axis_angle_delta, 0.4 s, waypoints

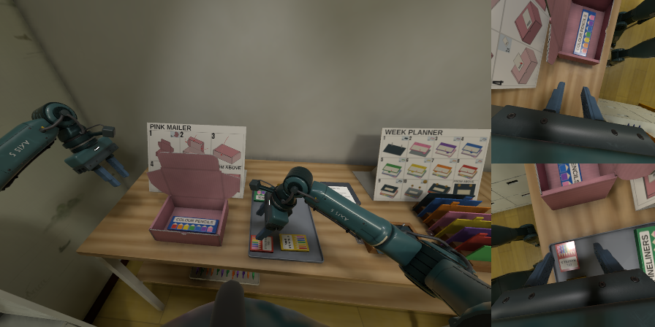R 422 -75 87, 6 39 -92, 99 -14 1, 75. L 536 356 208, -5 -34 -94, -99 16 0, 32. Base. Head -4 38. Camera 116 -6 571, 79 -6 -61, -7 -100 0

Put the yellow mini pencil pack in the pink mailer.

right position: -3.4 -12.4 -1.2; rotation: 0.97 -0.18 0.15 3.8; gripper: 7.8
left position: 0.0 0.0 0.0
base: 0.0 0.0 0.0
